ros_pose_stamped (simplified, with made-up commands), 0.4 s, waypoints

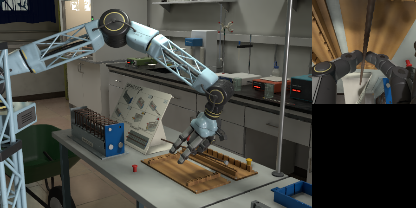R 252 -752 93, 29 30 -91, -68 73 2, 1, tips 0 -13 175, 30 100 175, 0 11 177, -30 100 175. Base. Camera -1214 -828 621, 96 16 -23, 16 -99 0
pose: {position: {x: 0.2516, y: -0.7516, z: 0.0932}, orientation: {x: -0.355, y: 0.910, z: 0.087, w: 0.196}}
gripper: {position: 0.0011}
thumb: {thumb_x: 0.0000, thumb_y: -0.0133, thumb_z: 0.1749}
index: {index_x: 0.0303, index_y: 0.0998, index_z: 0.1747}
middle: {middle_x: 0.0000, middle_y: 0.0111, middle_z: 0.1771}
ring: {ring_x: -0.0303, ring_y: 0.0997, ring_z: 0.1748}
base: {forward: 0.0000, left: 0.0000, turn_left: 0.000}

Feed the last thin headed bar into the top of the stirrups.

pose: {position: {x: 0.2087, y: -0.7016, z: 0.1253}, orientation: {x: -0.346, y: 0.908, z: 0.122, w: 0.202}}
gripper: {position: 0.0006}
thumb: {thumb_x: 0.0000, thumb_y: 0.0067, thumb_z: 0.1650}
index: {index_x: 0.0303, index_y: 0.0994, index_z: 0.1749}
middle: {middle_x: 0.0000, middle_y: -0.0187, middle_z: 0.1603}
ring: {ring_x: -0.0303, ring_y: 0.0994, ring_z: 0.1749}
